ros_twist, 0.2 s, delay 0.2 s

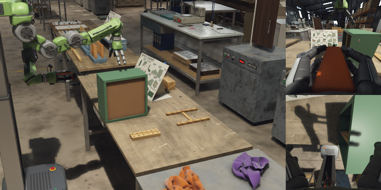R 653 -54 343, -1 0 -100, 8 -100 0, 126, tips 18 -101 127, 18 102 128, -18 103 129, -18 -103 129. L 328 -33 270, 99 9 -5, 9 -100 -2, 34, tips 18 26 146, 18 -24 146, -18 -25 146, -18 26 146. Base. Camera 116 -2131 988, 30 87 -39, 94 -33 0

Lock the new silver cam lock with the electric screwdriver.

right_twist: {linear: {x: -0.001, y: -0.007, z: 0.000}, angular: {x: 0.00, y: 0.00, z: 0.00}}
right_gripper: {position: 0.126}
right_thumb: {thumb_x: 0.000, thumb_y: 0.000, thumb_z: 0.000}
right_index: {index_x: 0.000, index_y: 0.000, index_z: 0.000}
right_middle: {middle_x: 0.000, middle_y: 0.000, middle_z: 0.000}
right_ring: {ring_x: 0.000, ring_y: 0.000, ring_z: 0.000}
left_twist: {linear: {x: 0.000, y: -0.007, z: -0.001}, angular: {x: 0.02, y: 0.00, z: 0.00}}
left_gripper: {position: 0.019}
left_thumb: {thumb_x: 0.000, thumb_y: 0.000, thumb_z: 0.000}
left_index: {index_x: 0.000, index_y: 0.000, index_z: 0.000}
left_middle: {middle_x: 0.000, middle_y: 0.000, middle_z: 0.000}
left_ring: {ring_x: 0.000, ring_y: 0.000, ring_z: 0.000}
cmd_vel: {linear: {x: 0.000, y: -0.005}, angular: {z: 0.00}}
